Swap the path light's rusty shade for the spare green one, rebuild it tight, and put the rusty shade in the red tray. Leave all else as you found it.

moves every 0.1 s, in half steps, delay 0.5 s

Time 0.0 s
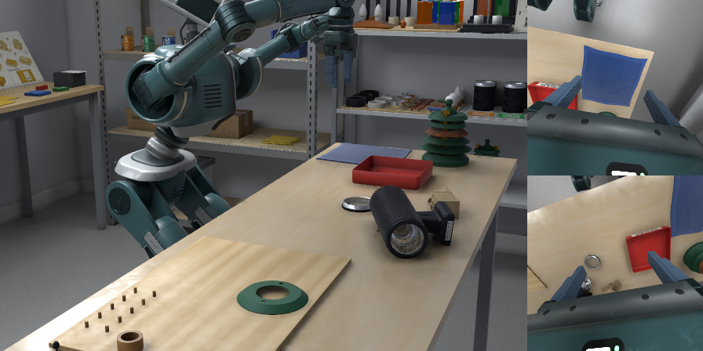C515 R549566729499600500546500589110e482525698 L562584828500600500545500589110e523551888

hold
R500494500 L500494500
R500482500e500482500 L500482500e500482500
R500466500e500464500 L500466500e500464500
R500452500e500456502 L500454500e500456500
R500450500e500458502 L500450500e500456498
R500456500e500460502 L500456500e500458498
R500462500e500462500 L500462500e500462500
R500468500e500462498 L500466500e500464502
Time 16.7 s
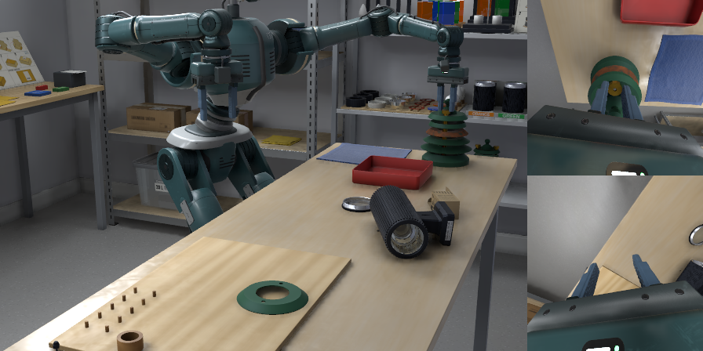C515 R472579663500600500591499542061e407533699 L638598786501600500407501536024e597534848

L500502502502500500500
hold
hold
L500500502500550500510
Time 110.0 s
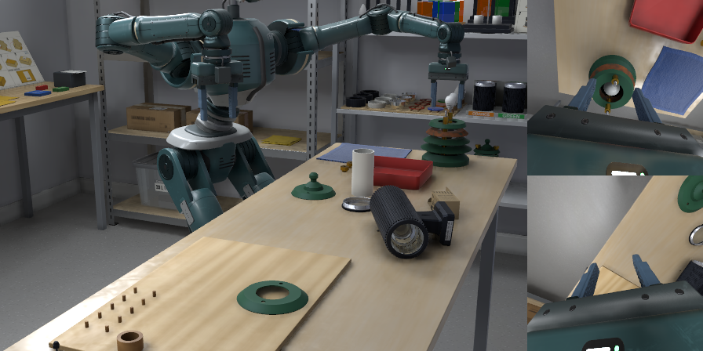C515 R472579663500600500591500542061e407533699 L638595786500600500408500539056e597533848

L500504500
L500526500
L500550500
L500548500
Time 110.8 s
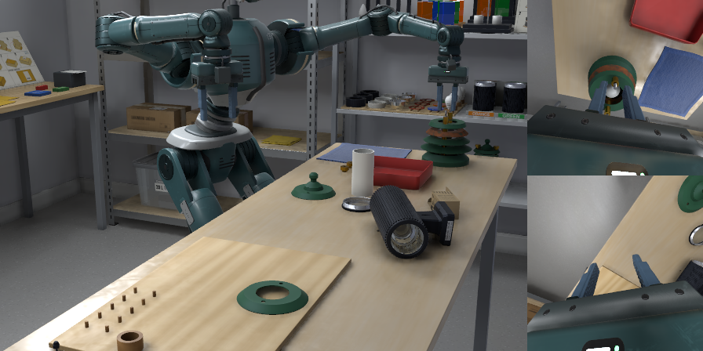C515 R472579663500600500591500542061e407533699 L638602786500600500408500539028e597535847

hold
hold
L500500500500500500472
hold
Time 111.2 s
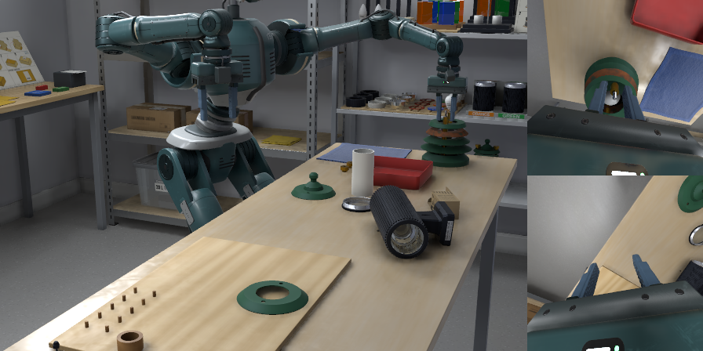C515 R472579663500600500591500542061e407533699 L638605786500600500408500539028e598537847

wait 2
L500498500
L500484500
L500466500
L500446500e494474500
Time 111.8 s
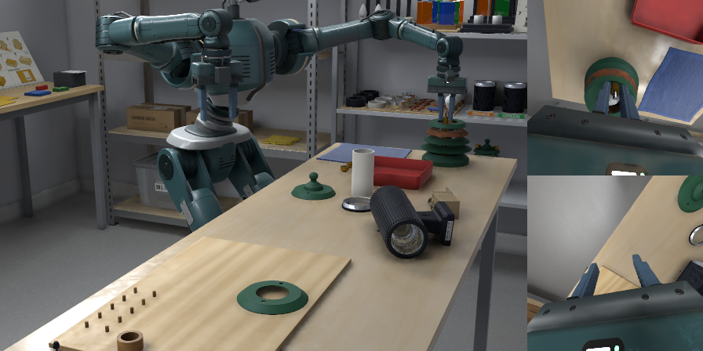C515 R472579663500600500591500542061e407533699 L638605786500600500408500539014e598537847

L496434502
L470442500502508500500
L442458499502514500500
L418478497500518500500
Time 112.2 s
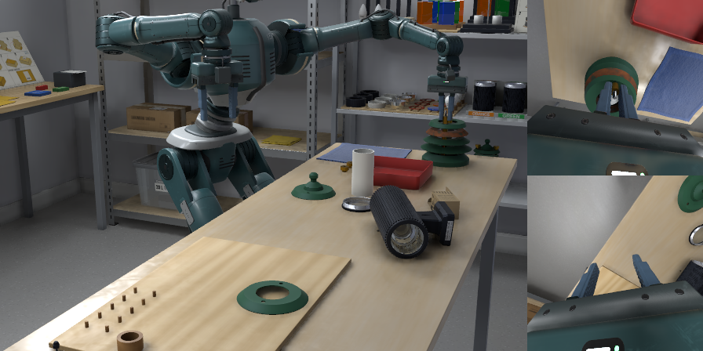C515 R472579663500600500591500542061e407533699 L638603786500600500408500539014e597536848

L400494498500520500500
L394502500500520502500
L394502498500520502500e493488520
L392500498502520502500
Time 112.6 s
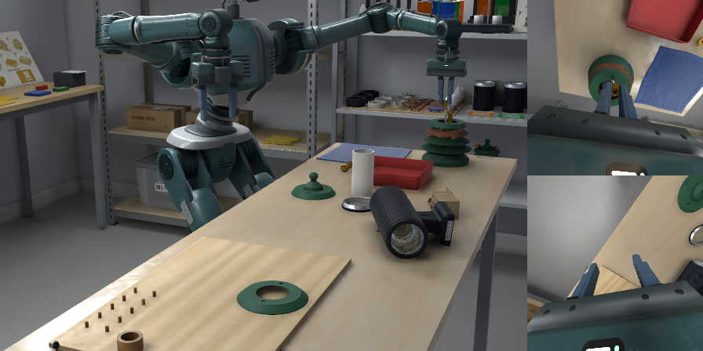C515 R472579663500600500591500542061e407533699 L633590785500600500409500542014e596530851

L394500498502520502500
L394502498500520502500
L394502496500520502500
L392506498500522502500e495480480
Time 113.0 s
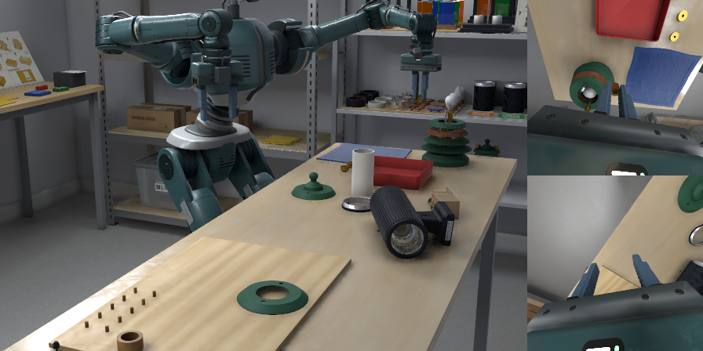C515 R472579663500600500591500542061e407533699 L611589785501600500417501556014e594528858

L392512498500522500500
L400528498500524500500
L408546497502526502500
L424566498502528502500
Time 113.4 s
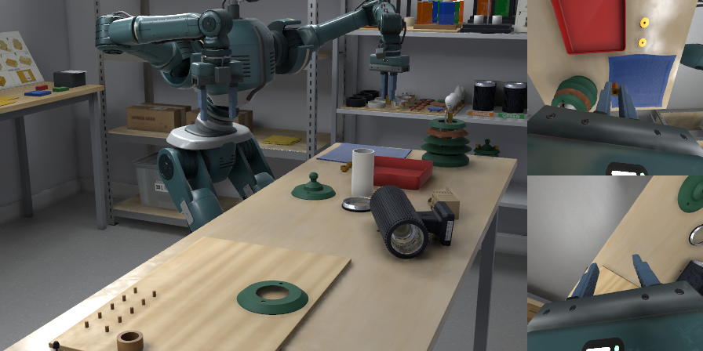C515 R472579663500600500591500542061e407533699 L585589784500600500428500569014e593526857

L442584499500528502500
L464598500498526502500e509530448
L482602499498524502500
L492604498500522500500
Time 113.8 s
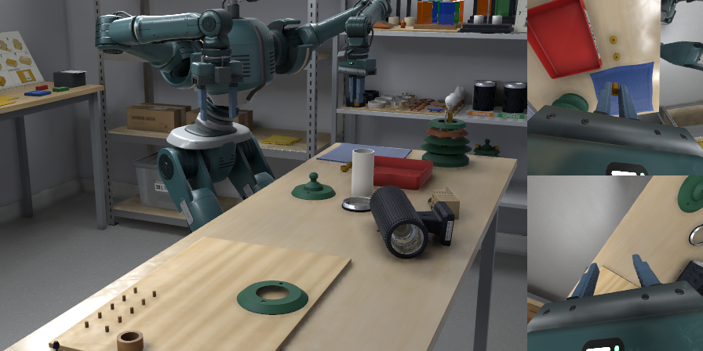C515 R472579663500600500591500542061e407533699 L565593783501600500440501580014e593523849

L498602498500518500500e514566465
L500590500498514500500e513580481
L500570500498508500500e512578497
L500544500e508552502
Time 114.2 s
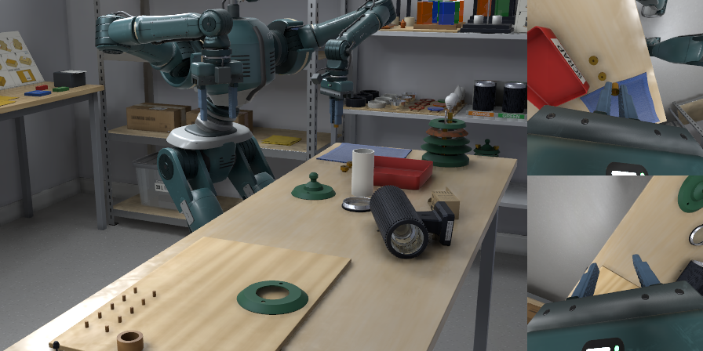C515 R472579663500600500591500542061e407533699 L554615783500600500460500592014e595529837

L500524500e502520498
Le500504498
L500502500
hold
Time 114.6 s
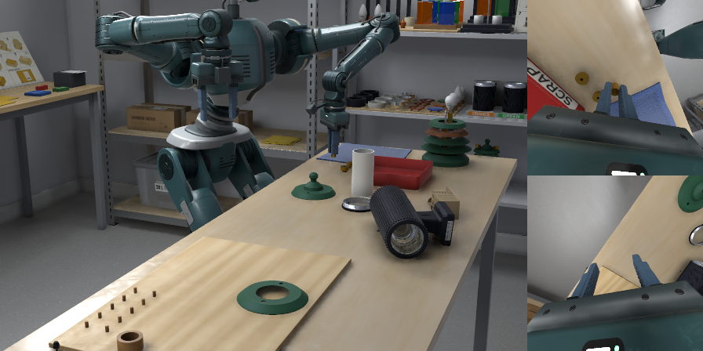C515 R472579663500600500591500542061e407533699 L553633783500600500470500595012e598546831

hold
hold
L500502500
L500504500e502512504
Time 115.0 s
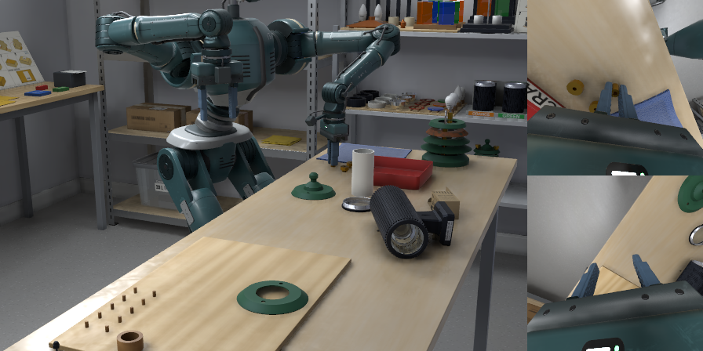C515 R472579663500600500591500542061e407533699 L553638783500600500470500595013e598548831

L500504500e502518506
Le502506504
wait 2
L500504500
L500506500
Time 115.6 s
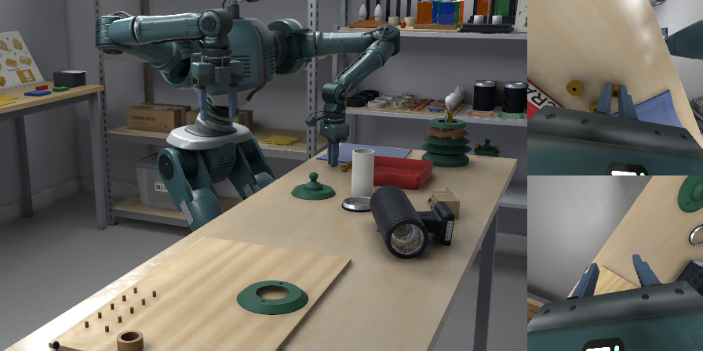C515 R472579663500600500591500542061e407533699 L553639783500600500470500595013e598551832

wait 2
L500504500500500500515
hold
L500502500
L500494500
